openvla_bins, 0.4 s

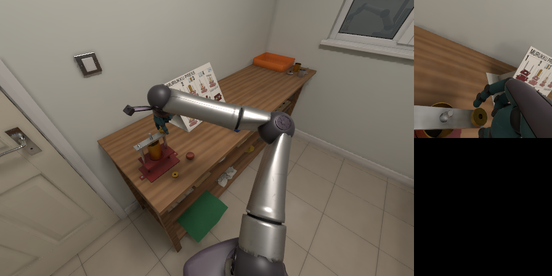R -192 -38 703, 0 73 68, -35 -64 68, 13, tips 0 27 125, 30 66 126, 6 45 69, -10 41 63, -22 41 57. Base. Camera 650, 0 -73 -68

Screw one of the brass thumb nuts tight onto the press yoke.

128 128 128 128 128 128 0 139 139 128 121 116 125 128 128 128 128 128 128 128 128 128 128 128 128
